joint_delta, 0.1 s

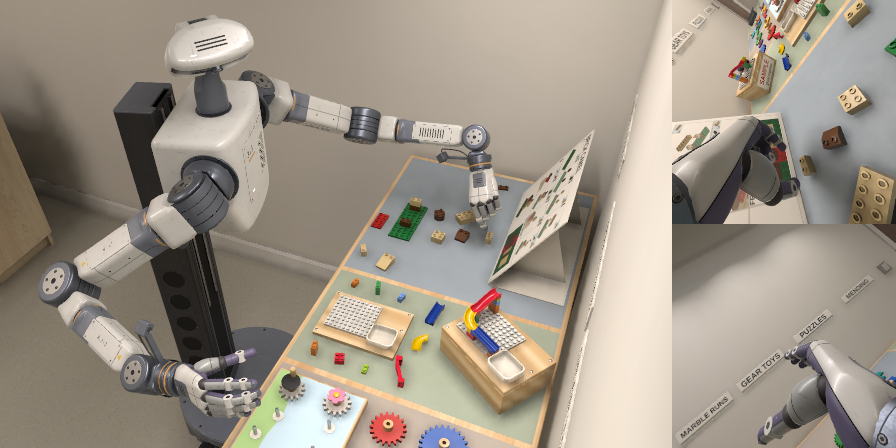R joints -61 17 65 123 7 25 130, 253 -555 328, 93 35 9, 29 -87 39, 96, tips 15 -12 123, 21 106 124, 4 106 125, -13 107 122, -28 104 102. L joints 56 26 -41 53 84 -73 -96, 694 198 74, 36 -5 -93, 12 99 0, 27, tips 14 -18 124, 15 -76 125, 6 -43 74, -10 -40 66, -21 -39 59. Torso joints 673. Base. Camera 529 -1186 1206, -14 75 -64, 99 15 -4

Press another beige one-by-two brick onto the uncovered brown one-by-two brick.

R499499501501500501500500 L532454494387509481394500t500500500m500500500r500500500l500500500 B500500500
